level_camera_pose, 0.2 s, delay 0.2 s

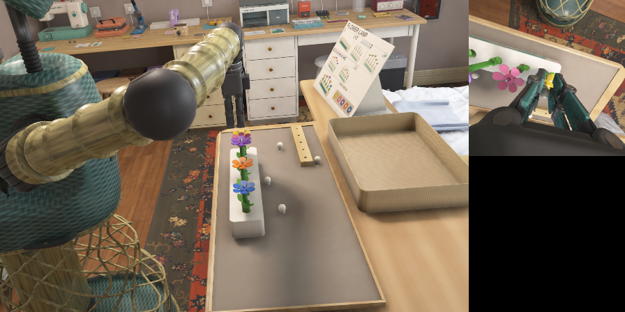R -42 501 1106, 0 100 0, 0 0 100, 16. Base. Camera 673, -4 49 87, 100 9 0
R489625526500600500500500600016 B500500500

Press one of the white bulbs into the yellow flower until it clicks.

R489626526500600500500500600000
